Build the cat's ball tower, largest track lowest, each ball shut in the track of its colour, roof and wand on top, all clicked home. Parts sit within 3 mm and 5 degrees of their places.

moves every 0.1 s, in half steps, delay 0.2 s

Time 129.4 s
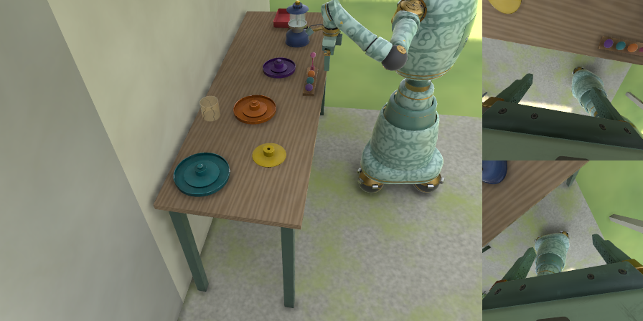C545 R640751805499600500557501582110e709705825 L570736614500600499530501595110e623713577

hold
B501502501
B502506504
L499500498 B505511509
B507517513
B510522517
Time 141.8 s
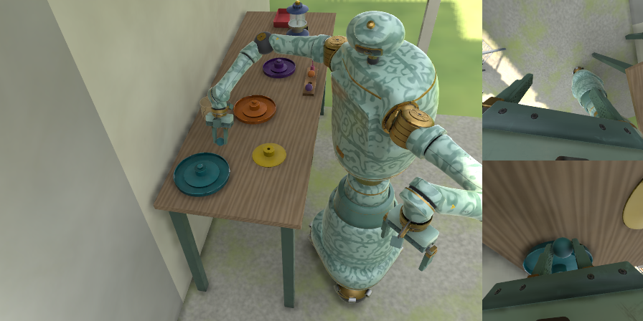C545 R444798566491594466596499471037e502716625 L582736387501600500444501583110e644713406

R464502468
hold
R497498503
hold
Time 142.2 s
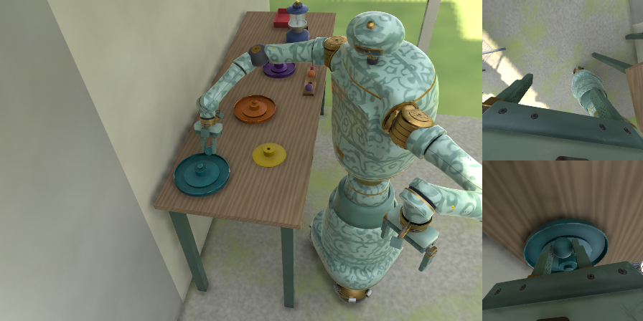C545 R436799558490594468595499468037e498719613 L582736387501600500444501583110e644713406

hold
R498512501e497502493
R499526503
R498532501
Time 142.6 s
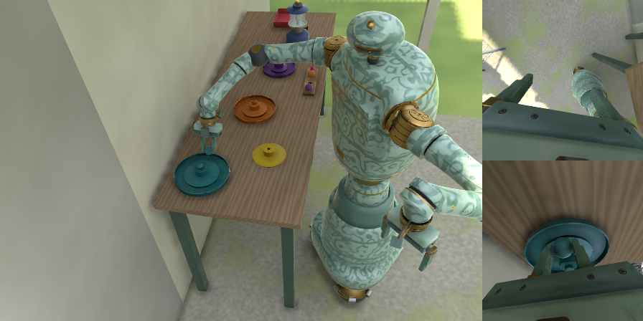C545 R436799559489594468595500468037e498719612 L582736387501600500444501583110e644713406

R498530501
R501522502
R501514502
hold
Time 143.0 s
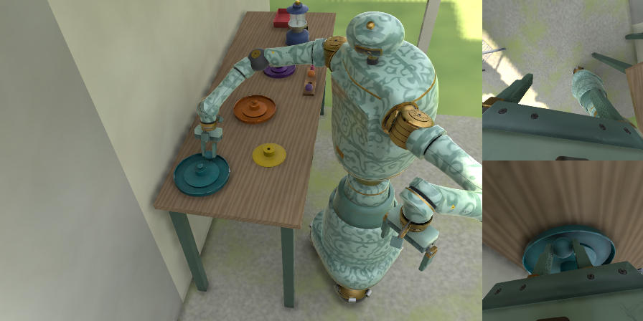C545 R436806559489594468595500468037e498723610 L582736387501600500444501583110e644713406

R500502500
hold
hold
hold
hold
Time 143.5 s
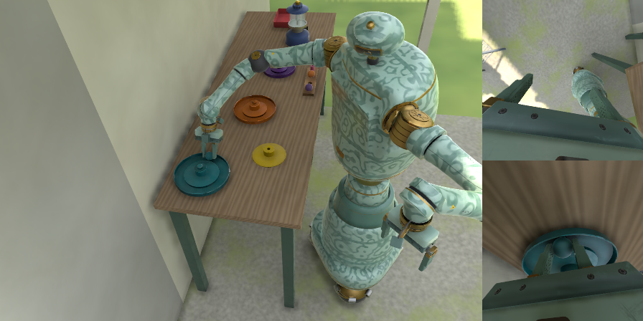C545 R436807559489594468595500468037e498724610 L582736387501600500444501583110e644713406

hold
hold
R501496502
hold
hold
R502500499
R502500499500500500510
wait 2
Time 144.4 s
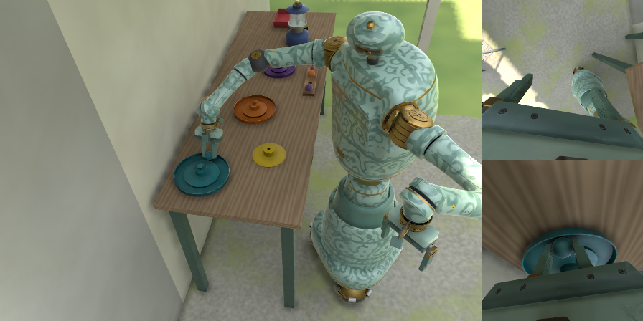C545 R436807559489594468595500468037e498724610 L582736387501600500444501583110e644713406

hold
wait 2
R501468502501498502500
R504440509503492503500
R524448538510482502500
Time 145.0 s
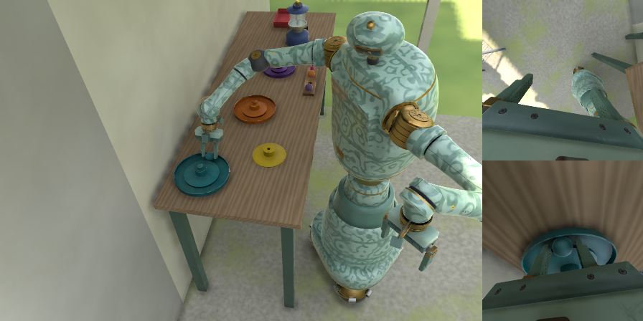C545 R436806559489594468595500468047e498722611 L582736387501600500444501583110e644713406

R545470565513474500500
R557484586516470501500
R563492595518466501528e537472576
R564494596518466501500e542474573
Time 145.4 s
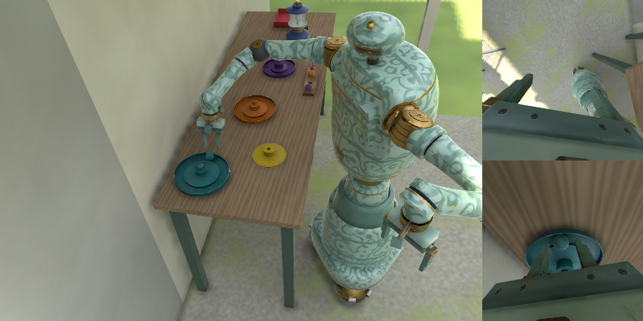C545 R442796569491596474598504482047e502714624 L582736387501600500444501583110e644713406

R564496598519466502500
R564496598519466502500
R564494598518464501500
R564494598518466501500
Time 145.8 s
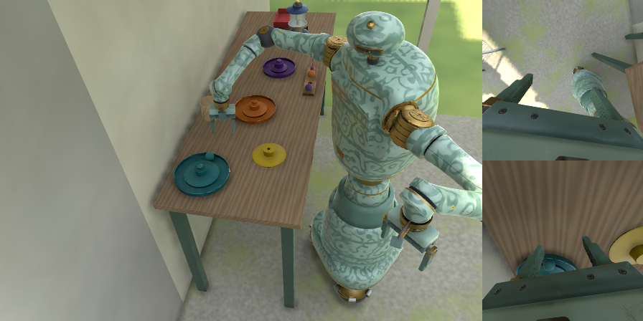C545 R456795590493599485599508509075e512710641 L582736387501600500444501583110e644713406

R564496596519466502500
R562496597519466502500
R563494599518466501500
R563494599518466501500
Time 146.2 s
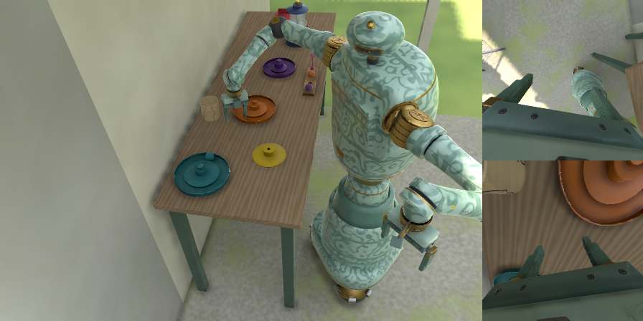C545 R468794608493600496595508532075e523710652 L582736387501600500444501583110e644713406

R561494595519466502500
R556494589519468502500
R548496577516474501500
R530498546509484500500
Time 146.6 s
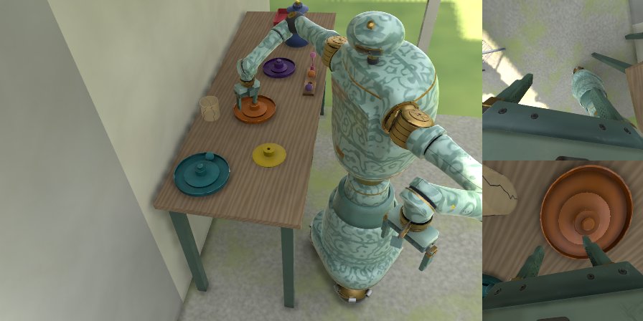C545 R482793632490599508581503558075e547713665 L582736387501600500444501583110e644713406

hold
hold
hold
hold
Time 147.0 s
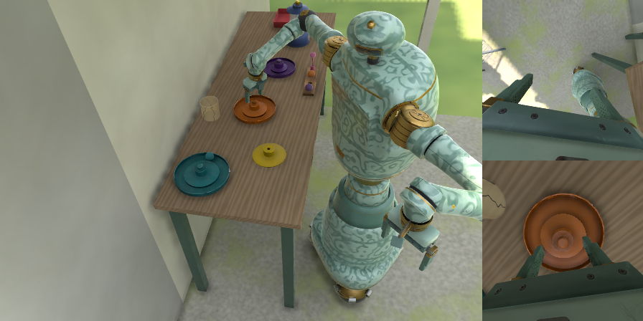C545 R487792640488598513575501566075e553714666 L582736387501600500444501583110e644713406

hold
R501518502
R498536501
R498544501
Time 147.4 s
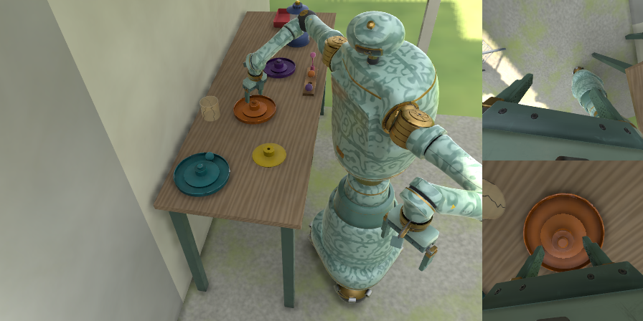C545 R487794640488598513575500566075e553714666 L582736387501600500444501583110e644713406

R498542501
R500534500500500500500
R503526501
R502516499
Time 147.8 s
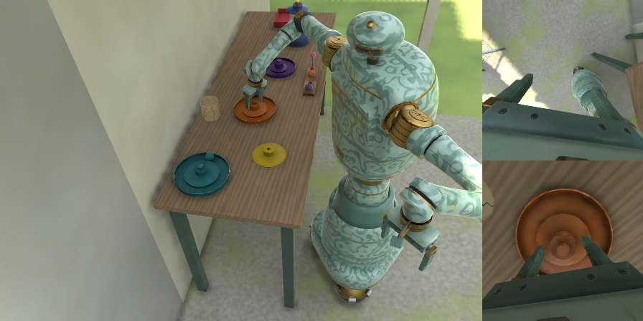C545 R487803640489599513575500566075e548714665 L582736387501600500444501583110e644713406

R500506500
R500502500
hold
hold
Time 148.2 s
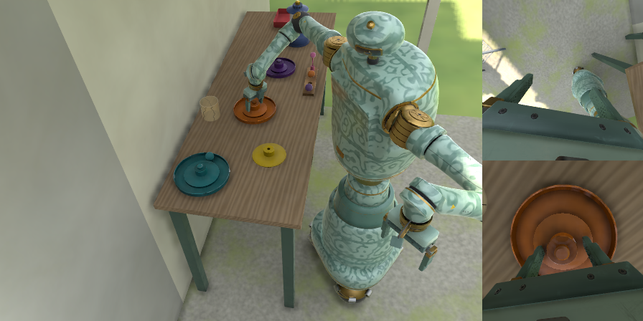C545 R487805640489598513575500566075e547714664 L582736387501600500444501583110e644713406

R500498500500500500460
R500498500500500500460
R500500500500500500460
R501500502500500500490
R501500502500500500490
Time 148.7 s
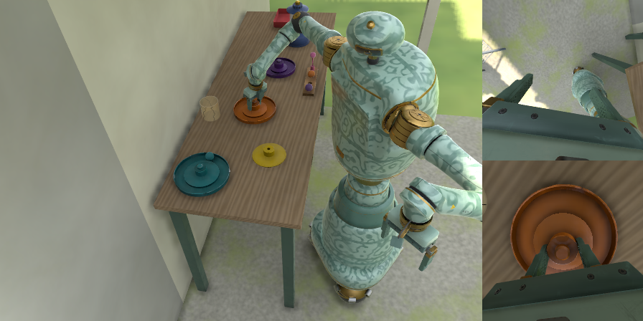C545 R487805640489598513575500566050e547714664 L582736387501600500444501583110e644713406

R500500500500500500490
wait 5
R499466498500490500500
R496430495500480500500
R492414486500472500500
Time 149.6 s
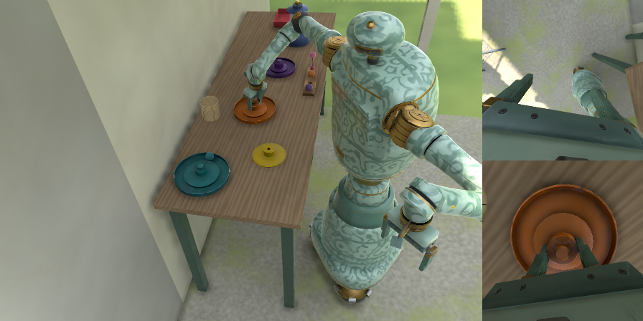C545 R487802640488598513573500568050e548714665 L582736387501600500444501583110e644713406

R486416478500466500500
R477428469499464498500
R469440461500462500500
R463452449500462500500
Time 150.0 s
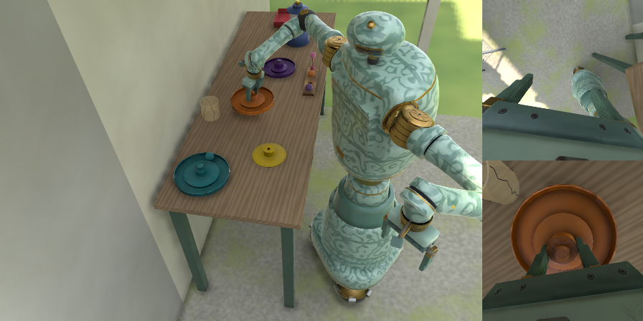C545 R485787637486598510558500582050e553713666 L582736387501600500444501583110e644713406

R459462439500464500500
R451476430500464500500
R446488424500464500500
R440498417500464500500
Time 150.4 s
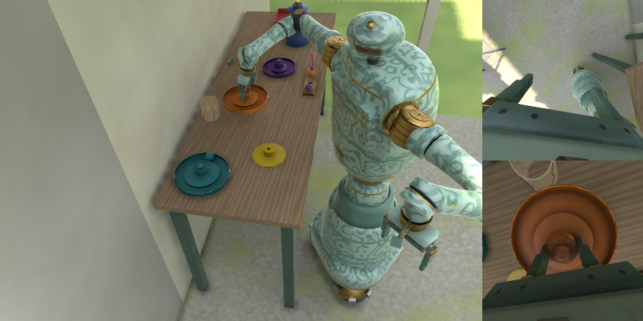C545 R475777623484599505529500596050e541711662 L582736387501600500444501583110e644713406

R441504413500464500500
R441508413501464502500
R438510412499466503500e426494439
R438508412498466501500
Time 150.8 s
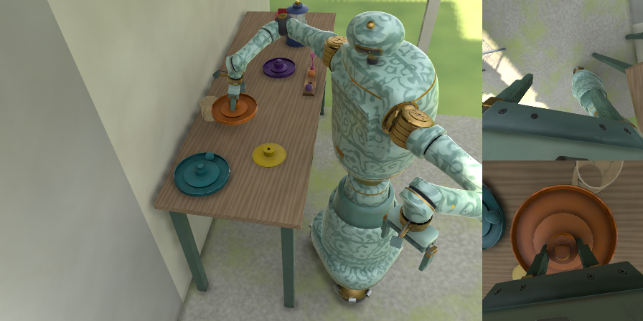C545 R462778604483599501501499600050e523710651 L582736387501600500444501583110e644713406

R439508414500466500500
R441510413501466502500
R438508412499466503500
R439508414498466501500
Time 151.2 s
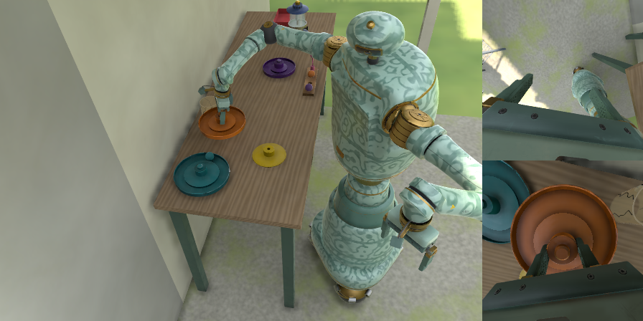C545 R448780584484599496475500597050e508710635 L582736387501600500444501583110e644713406

R439508414498464501500
R439510414501466502500
R440508415501466502500
R444506420501468502500
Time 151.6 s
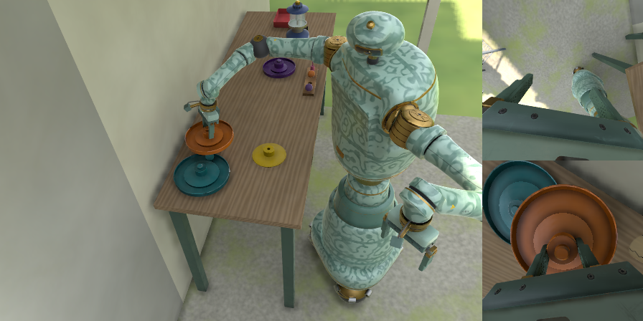C545 R435782564486599491450501587050e498715614 L582736387501600500444501583110e644713406

R452506434499474503500
R473504464499486503500
R490500492501496502500
hold
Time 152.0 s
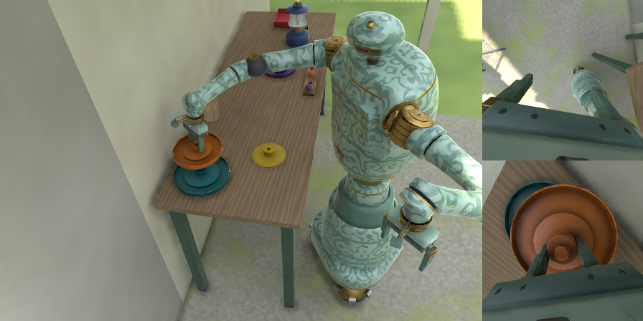C545 R425784550488599488435501576050e495719594 L582736387501600500444501583110e644713406

hold
R501498502
hold
R503500492
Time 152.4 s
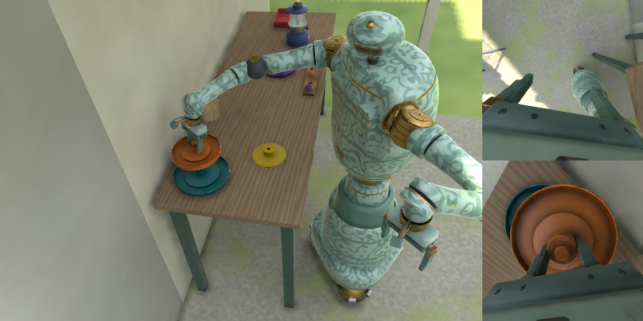C545 R425784550487599489434500575050e495719591 L582736387501600500444501583110e644713406

R505504473
R509506456
R514506448
R513506452
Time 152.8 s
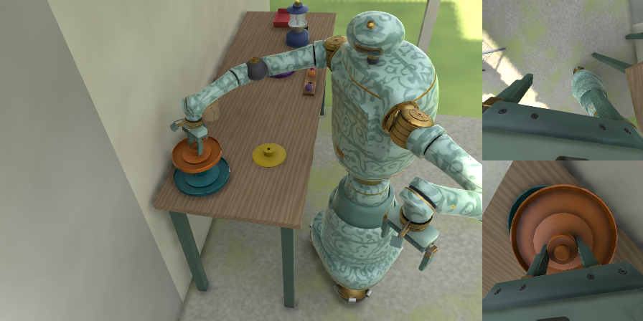C545 R426785545487599489434500576050e495720587 L582736387501600500444501583110e644713406

R508506465
R504508480
R503514492
R500520500
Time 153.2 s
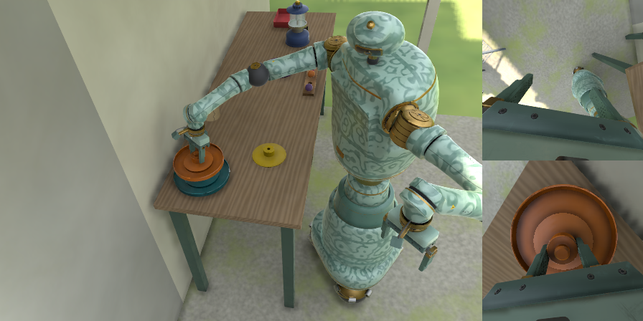C545 R428787537487599489435500576050e496721580 L582736387501600500444501583110e644713406

R500520500
R500516500
R501512502
R501508502
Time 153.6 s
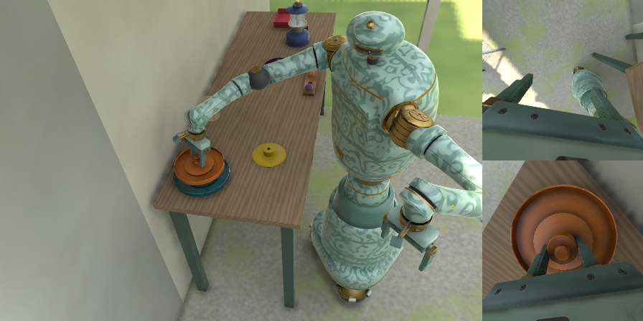C545 R428792537487599489435500576050e496724578 L582736387501600500444501583110e644713406

hold
R500502500501500502500
hold
hold
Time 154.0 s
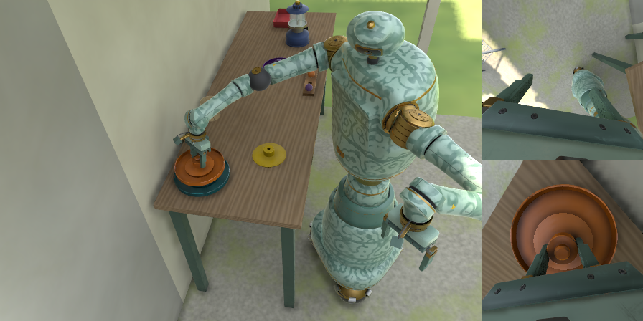C545 R428793537487598488435500576050e496725579 L582736387501600500444501583110e644713406

hold
R500508500
R501514502
R501520502
R500526500
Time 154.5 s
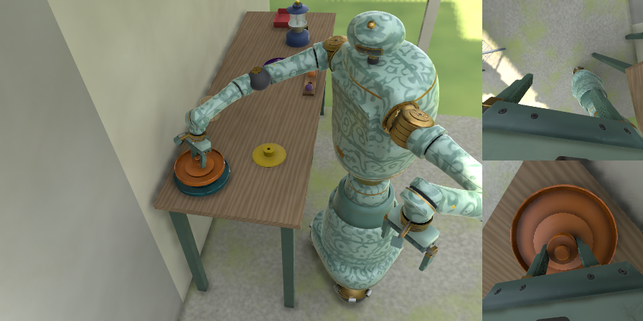C545 R428793537486598488435500576050e496725579 L583736387501600500444501583110e644713406

hold
R500528500
hold
hold
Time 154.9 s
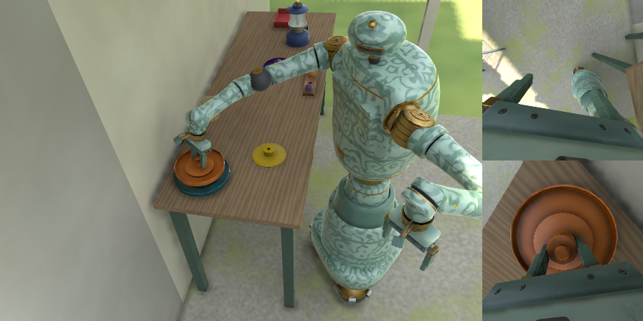C545 R428793537486598488435500576050e497725578 L583736387501600500444501583110e644713406

R498514501
R500504500500500500500e496492515
R501498502
R501494502
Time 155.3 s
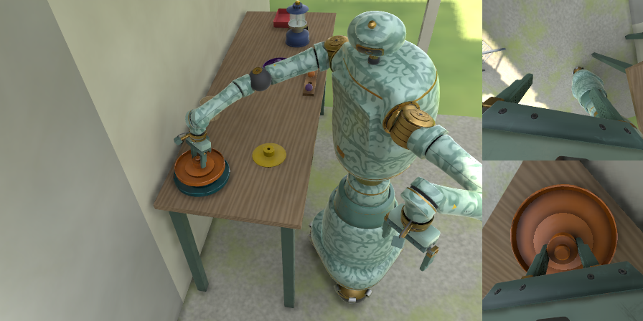C545 R428793537486598488435500576050e496724580 L582736387501600500444501583110e644713406

R500492500
hold
hold
R500494500500500500525
